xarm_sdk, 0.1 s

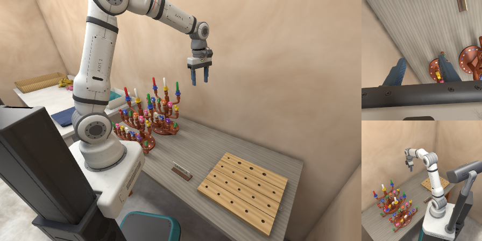R 449 -350 395, 1 -1 -100, -63 78 -1, 60. Base. Camera -350 -426 667, 82 20 -53, 19 -98 -8
arm.set_servo_cartesian([448.5, -349.6, 395.4, -179.3, 0.0, -141.1])
arm.set_gripper_position(464)
base.move(0.0, 0.0, 0.0)

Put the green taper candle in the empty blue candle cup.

finish()
